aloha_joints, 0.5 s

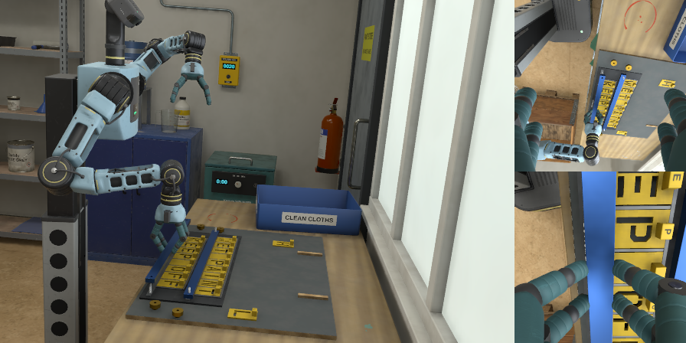R joints -34 27 16 130 32 -98 15, 266 -350 67, 0 1 -100, 98 -17 0, 17, tips 19 -17 130, 19 17 131, -19 17 130, -19 -16 131. L joints 149 66 -114 132 -44 80 64, 302 140 444, -1 -34 -94, 100 0 -1, 112, tips 19 66 131, 19 -66 131, -19 -66 131, -19 66 131. Torso joints 846. Base. Camera 330 -1801 652, 12 97 -23, 99 -10 7
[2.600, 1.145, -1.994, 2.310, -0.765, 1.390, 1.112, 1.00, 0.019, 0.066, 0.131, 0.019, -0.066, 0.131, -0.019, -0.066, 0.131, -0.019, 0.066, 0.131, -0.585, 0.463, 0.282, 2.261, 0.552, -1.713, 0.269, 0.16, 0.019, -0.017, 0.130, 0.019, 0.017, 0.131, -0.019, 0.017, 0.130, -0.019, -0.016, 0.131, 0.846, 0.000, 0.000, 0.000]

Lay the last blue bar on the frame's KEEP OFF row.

[2.600, 1.146, -1.994, 2.310, -0.765, 1.391, 1.111, 1.00, 0.019, 0.066, 0.131, 0.019, -0.066, 0.131, -0.019, -0.066, 0.131, -0.019, 0.066, 0.131, -0.587, 0.458, 0.275, 2.240, 0.548, -1.688, 0.260, 0.02, 0.019, 0.004, 0.121, 0.019, -0.018, 0.110, -0.019, -0.016, 0.112, -0.019, 0.017, 0.111, 0.846, 0.000, 0.000, 0.000]
